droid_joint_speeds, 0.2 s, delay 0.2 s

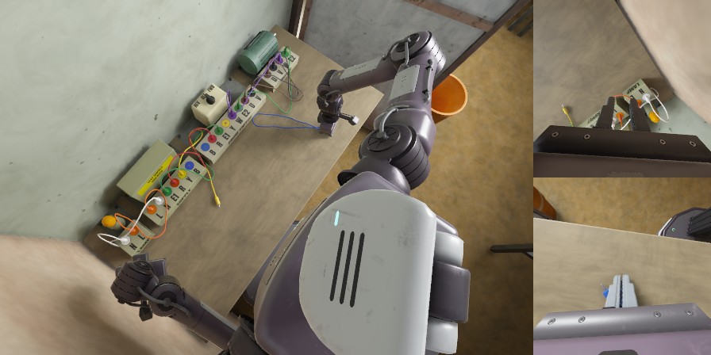R joints 41 75 -99 82 -47 -7 85, 210 -500 837, -26 -6 -96, -23 97 0, 2. L joints -17 1 2 129 9 -100 -54, 386 248 1050, 21 0 -98, 68 71 15, 24. Torso joints 928. Base. Camera 173 60 1939, 11 -23 -97, -80 -59 5

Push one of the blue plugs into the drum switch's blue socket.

[-0.02, -0.11, 0.04, 0.10, -0.05, -0.13, 0.17, 1.00, 0.00, 0.00, 0.00, 0.00, 0.00, 0.00, 0.00, 0.78, 0.000, 0.000, 0.000, 0.00]
